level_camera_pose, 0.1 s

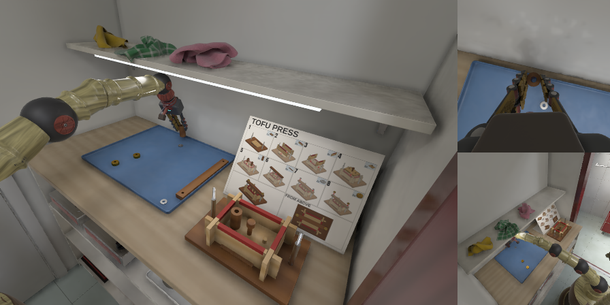R -210 476 1001, 16 87 46, 95 -1 -30, 30. Base. Camera 554, 3 52 85, 100 -6 0
R448619500516587546595499470030 B500500500

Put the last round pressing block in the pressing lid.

R451616493519582553596496472001
